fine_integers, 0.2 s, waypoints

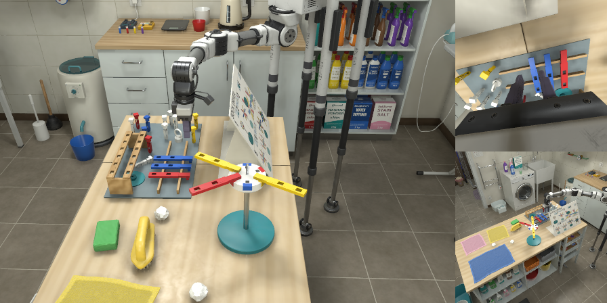R 894 190 1006, 0 -1 -100, 65 76 -1, 32. Base. Camera 1543 1205 1741, -52 -64 -57, -77 64 -1
89369,19012,100583,-10913,-29441,119,3170,0,0,0

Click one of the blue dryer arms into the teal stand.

89579,18899,96082,-10923,-29485,92,3170,-4,7,0
